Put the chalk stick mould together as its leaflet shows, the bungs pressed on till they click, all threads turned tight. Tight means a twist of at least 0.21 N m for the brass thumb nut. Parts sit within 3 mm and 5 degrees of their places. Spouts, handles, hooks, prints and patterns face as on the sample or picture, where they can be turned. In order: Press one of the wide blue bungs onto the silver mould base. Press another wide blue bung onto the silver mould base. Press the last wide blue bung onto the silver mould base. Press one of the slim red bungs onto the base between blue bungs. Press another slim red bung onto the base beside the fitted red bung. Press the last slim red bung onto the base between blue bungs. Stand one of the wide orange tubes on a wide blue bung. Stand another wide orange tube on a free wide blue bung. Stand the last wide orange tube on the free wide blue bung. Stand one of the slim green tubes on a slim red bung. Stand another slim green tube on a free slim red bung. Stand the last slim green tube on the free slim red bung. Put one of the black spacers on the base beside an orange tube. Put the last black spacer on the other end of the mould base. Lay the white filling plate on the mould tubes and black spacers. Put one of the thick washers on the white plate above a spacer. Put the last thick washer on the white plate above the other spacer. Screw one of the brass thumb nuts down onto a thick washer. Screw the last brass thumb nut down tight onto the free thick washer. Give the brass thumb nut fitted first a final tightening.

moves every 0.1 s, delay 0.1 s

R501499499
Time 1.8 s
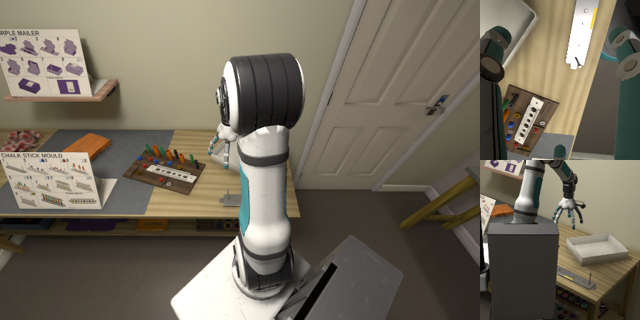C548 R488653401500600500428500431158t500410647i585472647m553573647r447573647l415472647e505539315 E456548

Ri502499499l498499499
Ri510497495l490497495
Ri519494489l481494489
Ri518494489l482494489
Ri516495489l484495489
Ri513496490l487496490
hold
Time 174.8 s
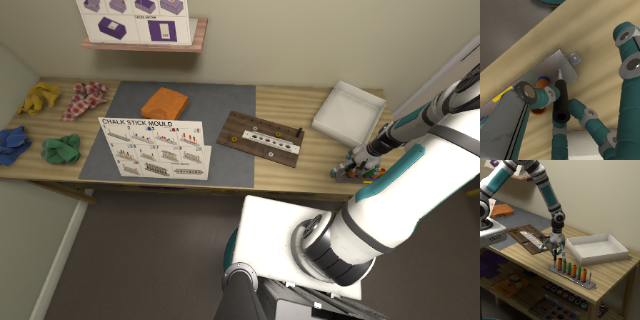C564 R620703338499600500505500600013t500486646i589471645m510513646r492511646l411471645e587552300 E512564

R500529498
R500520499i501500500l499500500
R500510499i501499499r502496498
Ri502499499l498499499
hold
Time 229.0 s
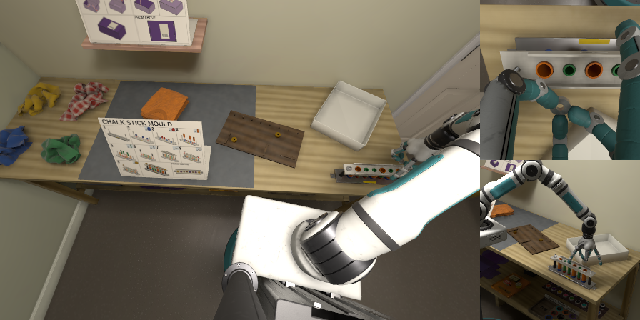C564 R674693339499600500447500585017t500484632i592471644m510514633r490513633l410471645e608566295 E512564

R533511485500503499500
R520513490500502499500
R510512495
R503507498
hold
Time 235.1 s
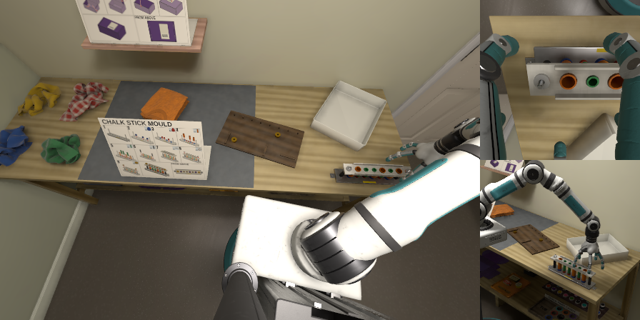C564 R675693338500600500446500584144t500422647i577475647m548565647r452566647l423475647e609568294 E512564

R448498513t500505500i490504500m494492500r506492500l510503500
R446498513500501501500t500504500i489504500m494492500r506492500l510503500
R446499514t500504500i489503500m494492500r506492500l510503500
R446499514500501500500t500506500i489503500m494492500r506492500l510503500
R446500513t500507500i489503500m494491500r506492500l510503500
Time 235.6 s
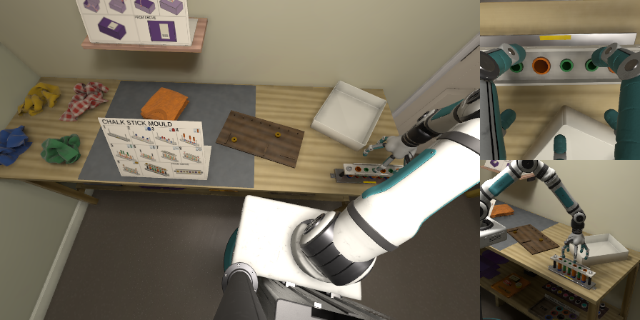C564 R648693345500600500447501585119t500430647i562480647m539554647r461553647l437480647e597557298 E512564

R447501513501501501500t500508500i489504500m494491500r506491500l510503500
R447501513501501501500t500508500i489504500m493491500r506491500l510503500
R447501514t500508500i489504500m493491500r507491500l511504500
R447501513500501500500t500508500i489504500m493491500r507491500l511504500
R447502514t500509500i488504500m493490500r507490500l512504500
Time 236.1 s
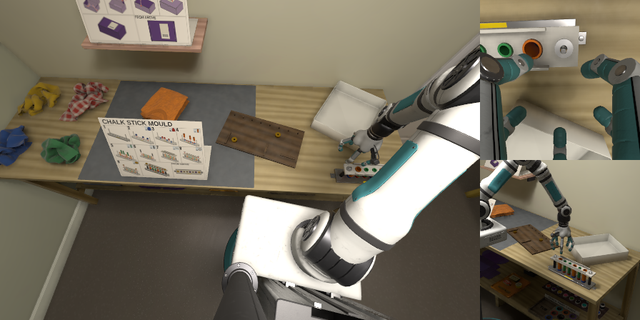C564 R617694354501600500449500586087t500443647i545486647m529540647r471540647l454485647e581550302 E512564

R447502513500501501500t500510500i488504500m493490500r507490500l512504500
R447502513t500511499i488504499m493490499r507490499l512504499
R447502513500501501500t500511499i489503499m493490499r507490499l512504499
R447503513t500511500i495501500m496495500r504495500l506502500
R448503513t500511500i496501500m497496500r503496500l505502500
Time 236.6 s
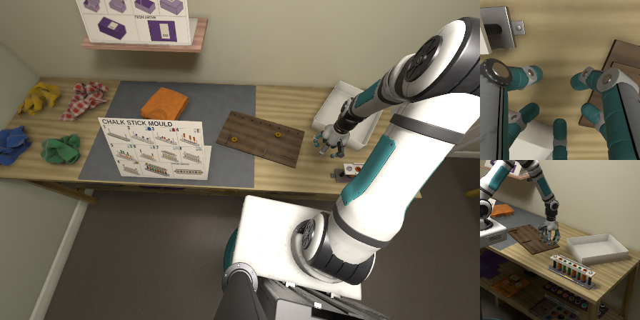C564 R588695361501600500450501587055t500459646i529491646m519526647r481526647l470490647e568549307 E512564

R448503513501501501500t500511500i497501500m497496500r503496500l504501500
R448503514t500503499i498501499m499498499r502498499l502501499
R448503513500501501500t500503499i493502498m495493498r505493498l508502498
R448504513t500501500i499500500m499499500r501499500l501500500
R448504513500501500500t500503501
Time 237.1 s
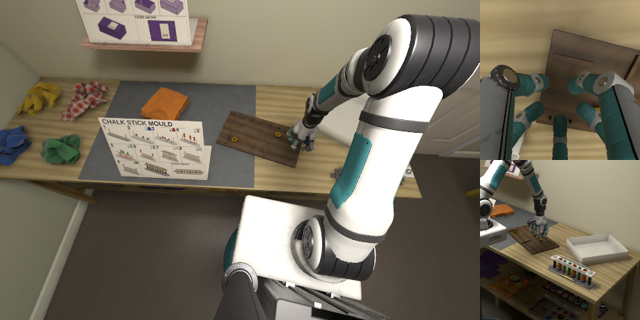C564 R560698369501600500452501588040t500468646i524492645m515521646r485521646l476492646e555550312 E512564

R448504513t500503501
R448504513501501501500t500502500l499500500
R448505514t500503498i495502498m497496498r503496498l505502498
R448505513500501501500t500502500i501500500m501500500r499500500l499500500
R449505513t500502500i497501499m498497499r502497499l503501499
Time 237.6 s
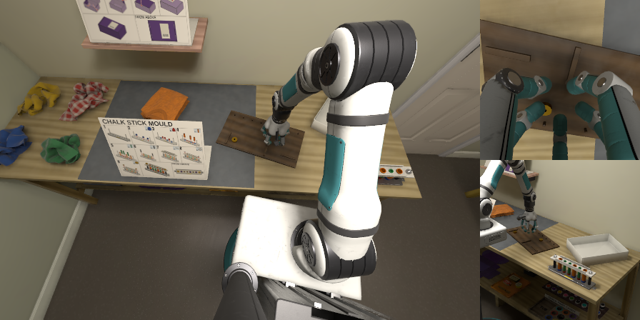C564 R534700376501600500453500588037t500471646i524492646m515521646r485521646l476492646e543554316 E512564

R449506513500501501500t500505498i494502497m496494497r504494497l506502497
R449507513t500500501i502499501m501502501r499502501l498499501
R449508513t500499501
R450508513501501501500
R455509511
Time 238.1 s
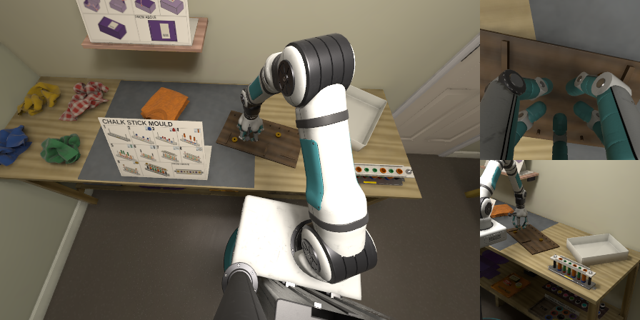C564 R507704383501600500454501589037t500473646i525492646m515521646r485521646l475492646e529562321 E512564

R462509509
R473510506
R483510504
R492508502
R498506500500501500500
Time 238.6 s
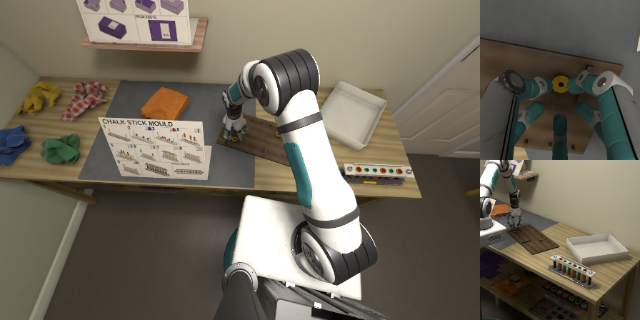C564 R491711387500600500455500589039t500472647i526491646m516522647r484523647l474491647e519572324 E512564

R500505499
R501505499
R501504499
R501504499
R501505498
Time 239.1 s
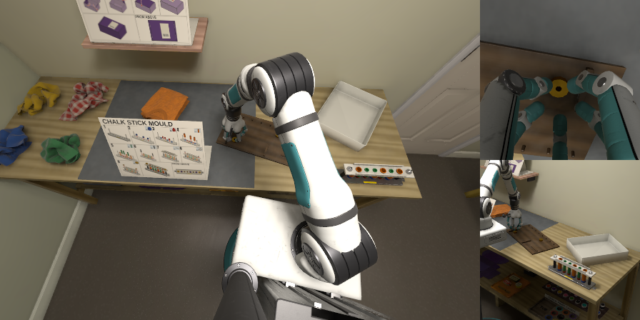C564 R491714388500600500456500590039t500472647i526491646m516522647r484523647l474491647e518575326 E512564

R501505498
R501503499
hold
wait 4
R502499498
hold
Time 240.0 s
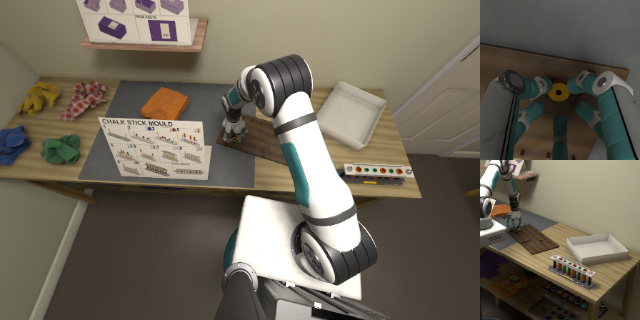C564 R491715388500600500456500590039t500472647i526491646m516522647r484523647l474491647e518576326 E512564

hold
R501500499
R501505499
R501511499
R501512499
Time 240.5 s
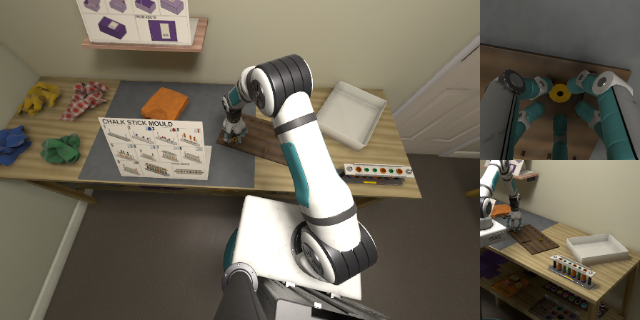C564 R491717387500600500456500590039t500472647i526491646m516522647r484523647l474491647e518576327 E512564

R500509499t500502500i499501500m499499500r501498500l502501500
R500505499t500505500i496502500m497496500r503496500l505502500
Rt500505500
R501501499t500505500i496501500m498497500r503496500l505502500
Rt500505500i495501500m497496500r503496500l505502500
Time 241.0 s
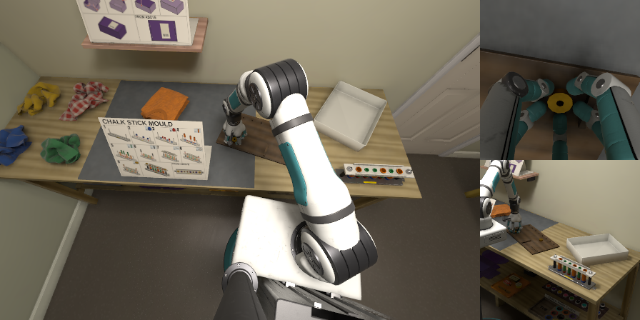C564 R491721387500600500456500590031t500477647i523493646m514519647r486519647l477493647e517580328 E512564

Rt500505500m497496500r503496500l505502500
Rt500503500i495501500m501500500r503495500l503501500
R501497498t500500499i500500499m501500500r502497500l500500499
R503489498500499500500t500505497i494502497m496494496r504495496l507502496
R507481496t500509495i488504494m491488493r507490493l513504493
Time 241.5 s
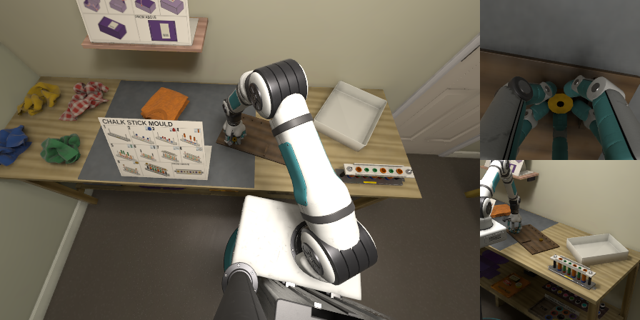C564 R491721387500600500456500590026t500479647i521493647m514518647r488516648l480494647e518578328 E512564

R521478492500497500500t500512494i484505491m489486491r509487490l517505491
R535479486500494500500i485505492
R545481483500493500500i485504492m491488493r509488492
R549483481500492500500
R551485480500492500500
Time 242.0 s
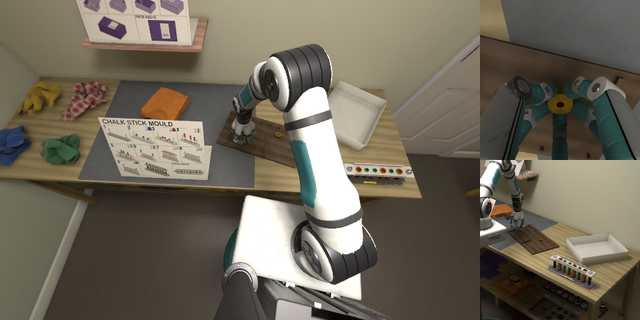C564 R504711382500600500449500586023t500481646i519494646m512516646r489515646l481494646e525568324 E512564

R551486479500492500500
R551487479500492500500
R552488480500492499500
R552488480500491499500
R551489480499491500500
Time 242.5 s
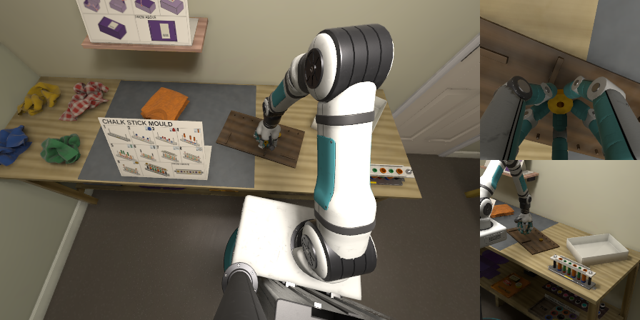C564 R531705372500600501437499577023t500481646i519494646m512516646r489515646l481494646e540556317 E512564

R551489480500492500500
R552490480500492499500
R552490479500492499500i485503492l515506492
R552491479500492499500
R552491480500492499500
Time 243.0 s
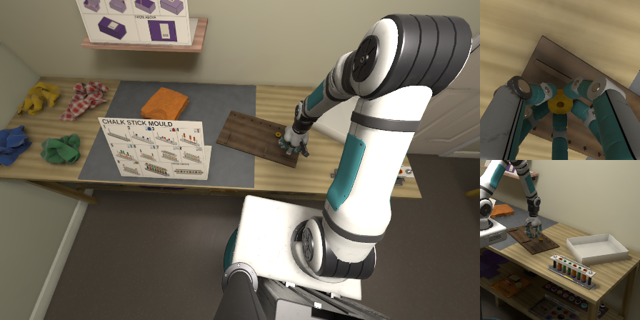C564 R559699362500600500425499567023t500481646i519494646m512516646r489515646l481494646e554549310 E512564

R552491480499491499500
R552492480499491500500
R552493479500492500500
R552493479500492499500
R552494479500492499500
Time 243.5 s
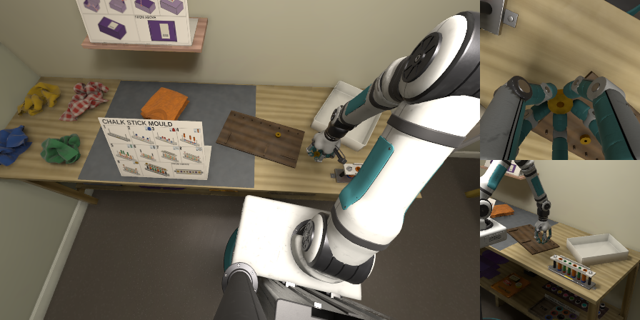C564 R589695350499600500415499553023t500481646i519494646m513516646r489515646l481494646e570545300 E512564

R552495480500492499500
R550496481500492499500
R544498483500492499500
R537500486500494499500
R526503490499496500500i484502492m490489493l515504493
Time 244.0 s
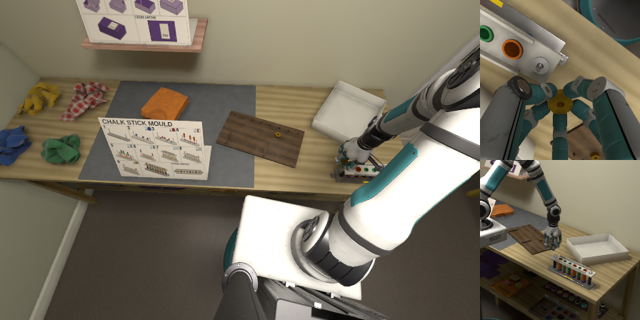C564 R614694341500600501408499540023t500481646i519494646m513516646r489515646l481494646e581546296 E512564

R516504494499497500500
R507503496
R502500498500500499500
hold
hold
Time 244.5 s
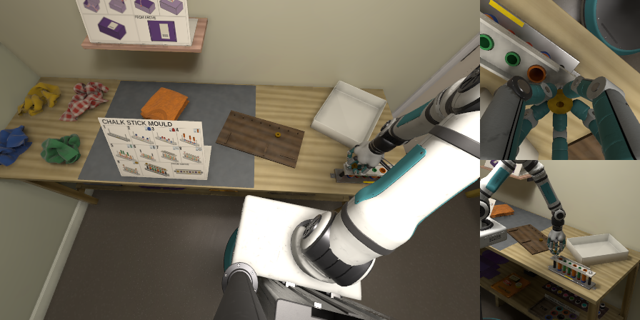C564 R620695338500600500407500537023t500481646i519493646m512516646r489515646l481494647e583548296 E512564

hold
hold
hold
R499500500r508488493l515505492
hold
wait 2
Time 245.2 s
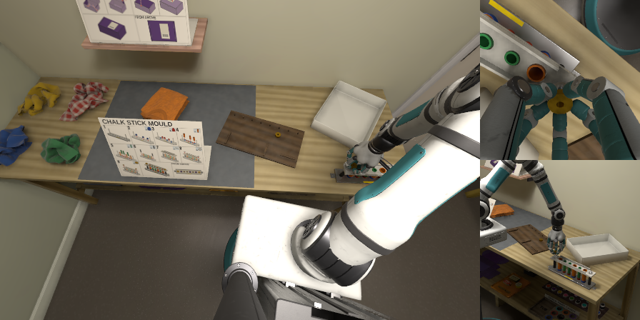C564 R620695339500600500407500537023t500481646i519493646m512516646r489515646l481494647e583548296 E512564

hold
R499501499
R499503498
R500504499501503500500
R500503499501506500500
R500502499500509500500
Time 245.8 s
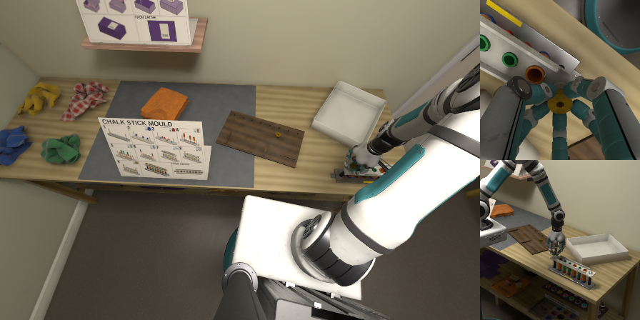C564 R620697338500600500409500541023t500481646i519493646m512516646r489515646l481494647e584549297 E512564

R500502499500510500500
hold
R499500499500502500500
hold
hold
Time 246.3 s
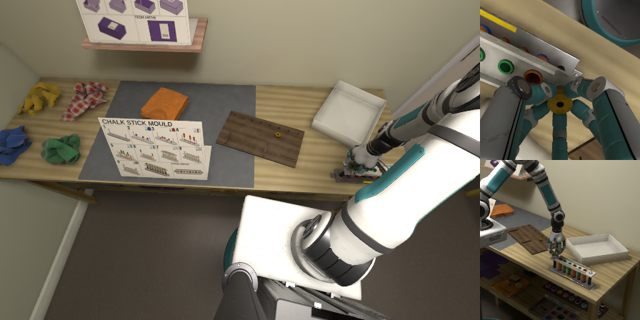C564 R620698339500600500413500549023t500481646i519493646m512516646r489515646l481494647e585549297 E512564

R500501499500507500500
R500503499500513500500
R500503499500513500500
R500502499500512500500i484502492m491489493r508488492l516505491
R500500499500526500500
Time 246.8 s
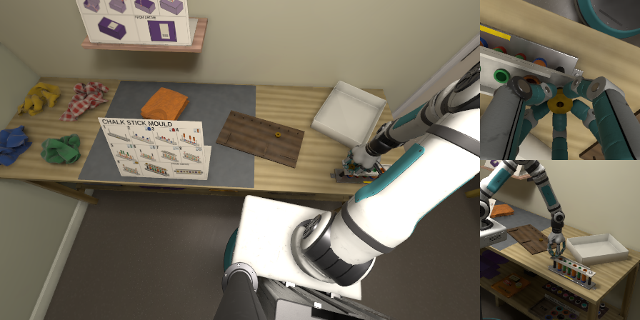C564 R620699338500600500422500562023t500480646i519493646m512516646r489515646l481494647e585550298 E512564

R500499499500543500500
R500499499500551500500
R499499499500553500500
R499499499500553500500
R499499499500553500500
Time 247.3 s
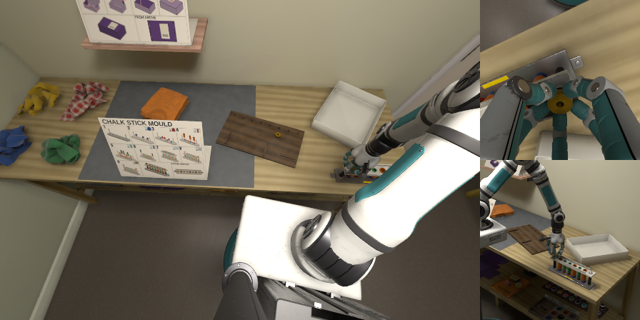C564 R620700338500600500502500600023t500480646i519493646m513516646r489515646l481494647e585550298 E512564

R499499499500553500500
R499499499500553500500
R499499499500553500500
R499499499500553500500
R499499499501553500500
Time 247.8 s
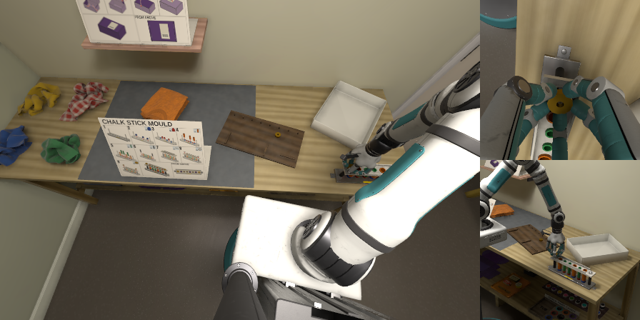C564 R620700338500600500584500555023t500480646i519493646m513516646r489515646l481494647e585550298 E512564

R499499499501553500500
R499499500500553500500
R499499500500553500500
R500499500500553500500
R500499500500553500500
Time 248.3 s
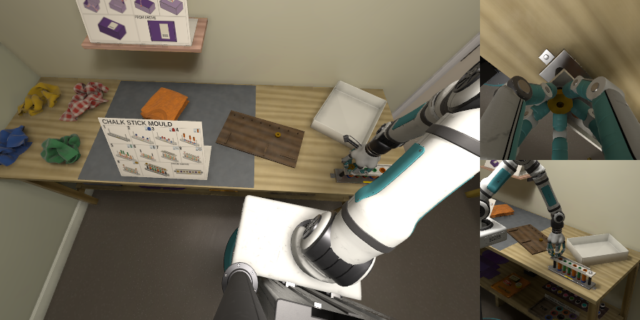C564 R620700338500600500596500470023t500481646i519493646m513516646r489515646l481494647e585550298 E512564

R500499500500553500500
R500499500501553500500
R500499499501553500500
R500499500500553500500
R500499500500553500500t500508496i488502494m492492495r506490494l512503493
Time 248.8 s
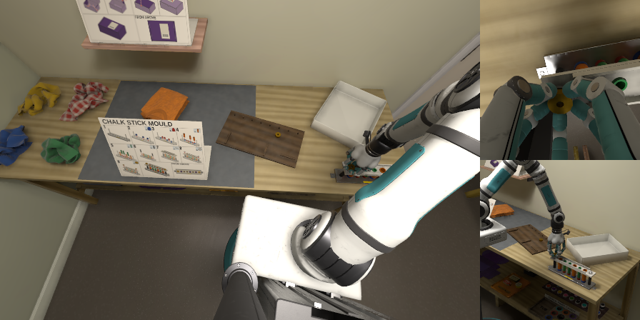C564 R620700338500600500529500404023t500480646i519493646m513516646r489515646l481494647e585550298 E512564

R500499499500553499500t500503499i496501498m497497499r502497498l504501498
R500499499500551499500t500499500i501500500m500501500r499500500l499500500
R500499500500534500500r500501500
Rt500499500m501501500r500501500
Ri500499500l499499500
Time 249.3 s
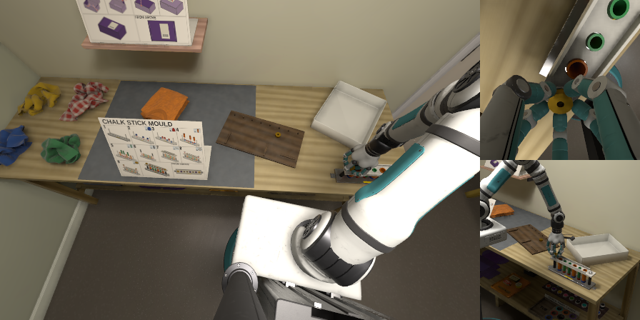C564 R620700338500600500453500412027t500479647i521493647m514517647r488517647l480494647e585550298 E512564

R500499499501500500500t500497500i503499500m501502500r498502500l497499500
Rt500495499i505498499m503504499r496504499l494498499
R499499499500500500500t500495500i505499500m502505499r496505499l496498500
Rt500497500i503500500m501503500r498503500l497499500
hold
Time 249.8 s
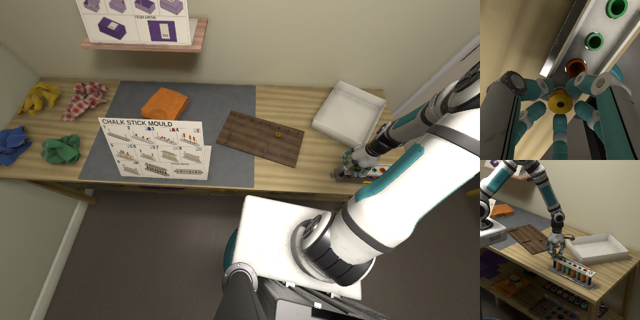C564 R620700339500600500452500412037t500474646i525491646m516522646r484522646l475492647e585550298 E512564

R500499498500498500500
R500499498500480500500
R500498499500459500500
R500498500500449500500
R500497500500447500500
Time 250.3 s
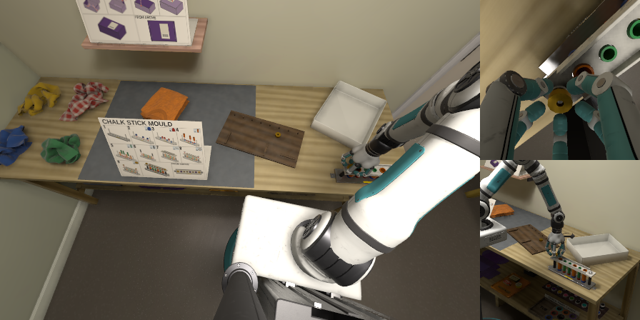C564 R620699338500600500490500401037t500474646i525492646m516522647r484522647l475492647e585550298 E512564

R500498499500446500500
R500499498500446500500
R500499499500446500500
R500499499500446500500
R500499499500446500500
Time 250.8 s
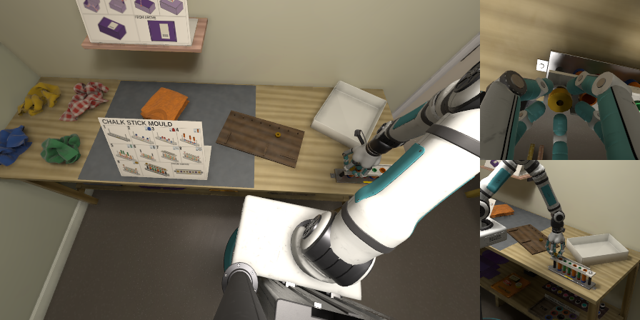C564 R620699338500600500578500437037t500474646i525492646m516522647r484522647l475492647e585550298 E512564

R500499499500446500500
R500499499500446500500
R500499499500446500500
R500499499500446500500
R500499499500446500500
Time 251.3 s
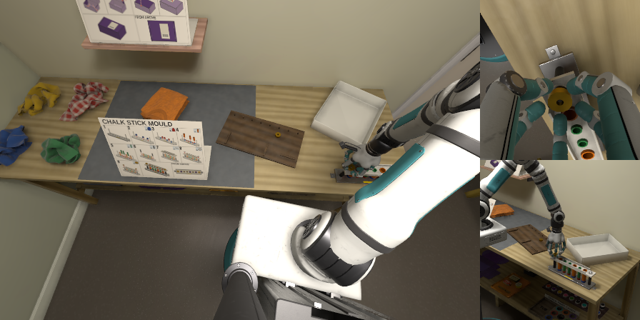C564 R620699338501600500591500540037t500474647i525492646m516522647r484522647l475492647e585549297 E512564

R499500499500447500500
R499500499500447500500
R500499500500446500500
R500499500500446500500
R500499499500446500500
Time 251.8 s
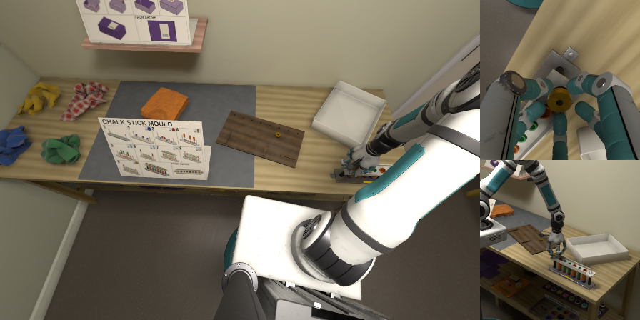C564 R620699338500600500516500599037t500474647i525492646m516522647r484522647l475492647e585549297 E512564

R500499499500446500500
R500499499500446500500
R500499499500446500500
R500499499500446500500
R500499499500446499500
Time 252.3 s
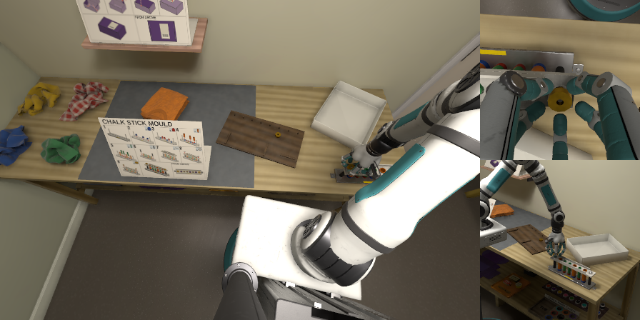C564 R620699338500600500433500574037t500474646i525492646m516522647r484522647l475492647e585549297 E512564

R499499499500446499500
R499500499500446500500
R500501499500446500500
R500501499500447500500t500504500i497501500m498497500r502497500l504501500
R500500499500447500500t500505500i496501500m497496500r503496500l505502500
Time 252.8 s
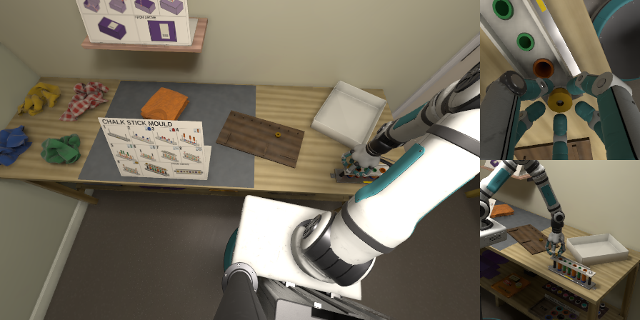C564 R620699338500600500403500475036t500474647i525492646m516522647r485522647l475492647e585550298 E512564

R500500499500458500500t500505500m497496500r503496500
R500500499500479500500t500505500i496501500m497496500r503495500l505502500
Rt500505500i496501500m497496500r503495500l505502500
Rt500501500i496501500m497496500r500499500l505502500
Rt500502499i499500500m499498499r502497499l502501499
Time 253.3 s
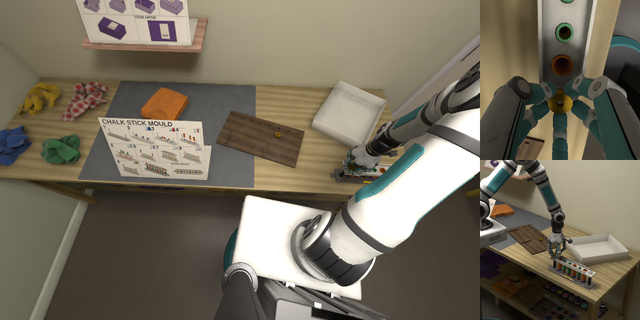C564 R620699338500600500420500440026t500480647i521493647m513517647r487517648l480494647e585550298 E512564

R499500499500512500500t500505497i494502497m496495496r505493496l507502496
R499500499500533500500t500509496i490504495m493491494r508490494l511503494
R500499499500548500500t500510495i488505493m492490493r508489493l513503493
R500499499500553500500t500508496i490505494m492492495r507490494l511502494
R500499499500554500500t500509496i489505494m492491494l512502494
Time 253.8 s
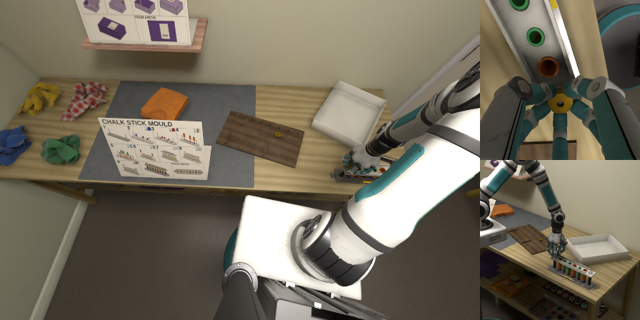C564 R620699338500600500401500487023t500481647i519493646m512516646r488516647l481495647e585550298 E512564

R499499499500554500500
R499499499500554500500l512502494
R499499499500554500500
R499499499500554500500
R499499499500554500500
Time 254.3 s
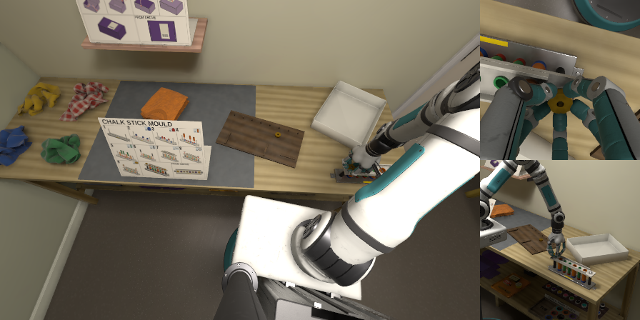C564 R620700338500600500435500576023t500481647i519493646m512516646r488516647l481495647e585550298 E512564

R499499499500554500500
R499499499500554500500
R499499499500554500500
R499499500500554500500
R499499500500554500500
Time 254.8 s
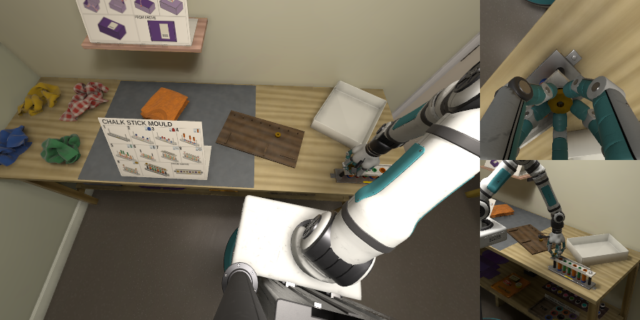C564 R620700338500600500538500592023t500481647i519493646m512516646r488516647l481495647e585550298 E512564

R500499500501554500500
R500499500501554500500i490506494r508490493l513501493
R500499500500554500500
R500499500500554500500
R500499500500554500500
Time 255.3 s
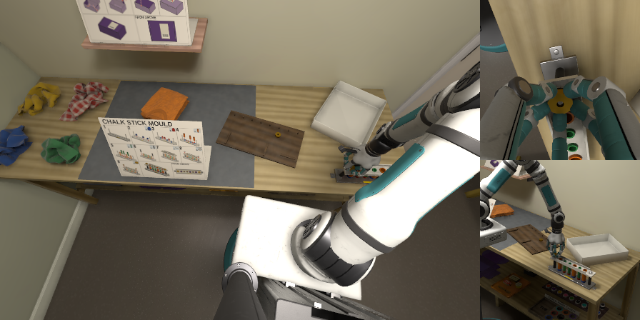C564 R620700338500600500596500528023t500481647i519493646m512516646r488516647l481494646e585550298 E512564

R500499499501554500500
R500499499501554500500
R500499499500554500500
R500499499500553500500
R500499499500553500500
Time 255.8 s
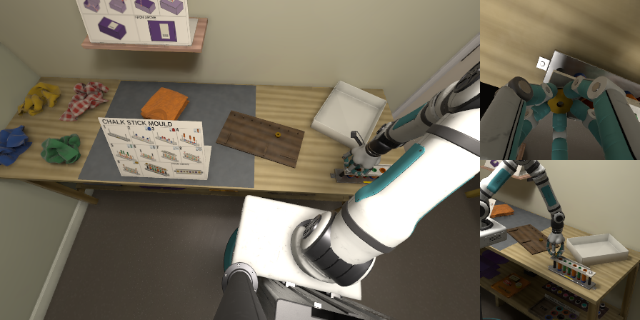C564 R620700338500600500569500428023t500481647i519494646m512516646r488516646l482494646e585550298 E512564

R500499499500554500500
R500499499500554500500
R500499499500554500500t500506497i493503496m495494496r506494496l508501496
R500499499500554500500t500501499i498501499m499499499r501498499l502500499
R500499499500549500500t500499500i501500500m500501500r499500500l499500500
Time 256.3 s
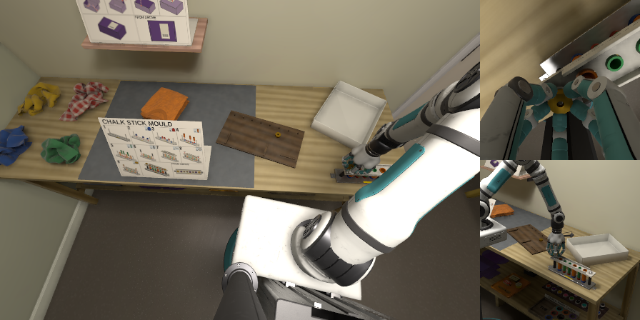C564 R620700338500600500477500403024t500480647i520493646m512516646r488517647l481494646e586550298 E512564

R500499499500530500500m500501500r499500500
Rt500499500i501500500m500501500r500501500l500499500
Rt500499500i501500500m500501500r500501500l500499500
Rt500496500i504499500m502503500r498503500l497498500
R500499499500499500500t500494500i505499500m503504500r497504500l495497500
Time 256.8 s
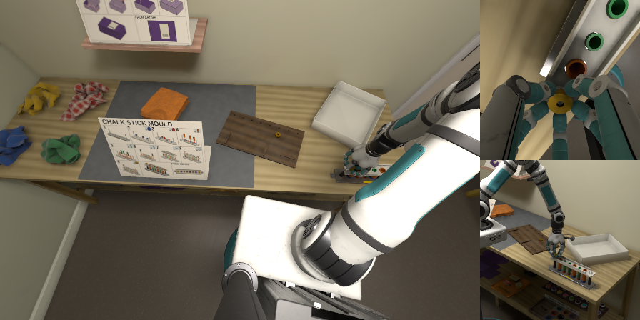C564 R620700338500600500453500412028t500479647i522493646m513518647r487518647l479494647e586550298 E512564

R500498499500482500500t500495500
R500498499500461500500i502499500r499502500l497499500
R499498499500449500500
R499498499500447500500i499500500
R500498499500447500500
